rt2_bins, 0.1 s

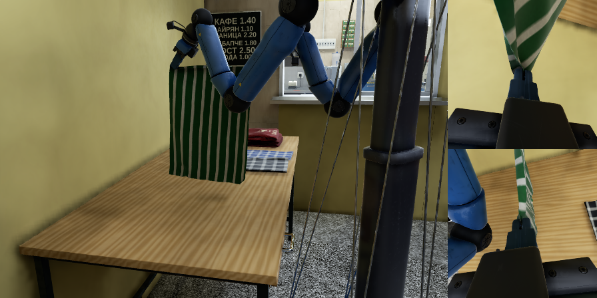R 383 158 1314, 47 59 -66, 74 -67 -8, 2. L 599 387 1335, 67 22 -71, -56 77 -29, 2. Base. Camera -772 978 1359, 84 -49 -25, -51 -86 -2

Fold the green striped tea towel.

0 128 128 127 127 128 128 255 129 128 126 127 130 128 253 128 128 128
